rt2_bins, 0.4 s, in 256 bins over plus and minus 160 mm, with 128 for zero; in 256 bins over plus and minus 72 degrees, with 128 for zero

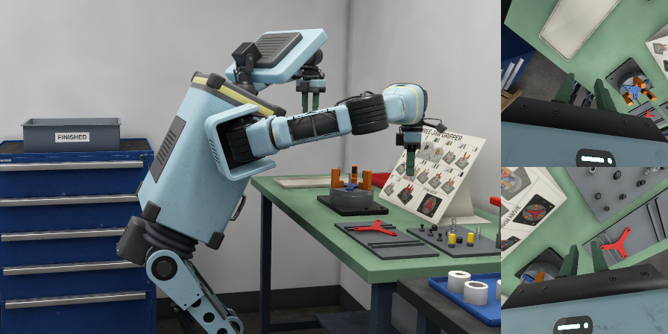R 570 -231 173, 1 0 -100, -41 -91 0, 24. L 455 359 307, 0 0 -100, 49 -87 0, 38. Base. Camera -327 -1887 487, 23 96 -17, 97 -24 1

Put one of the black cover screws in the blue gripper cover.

0 131 74 92 129 128 118 199 128 128 128 128 128 128 166 128 128 128
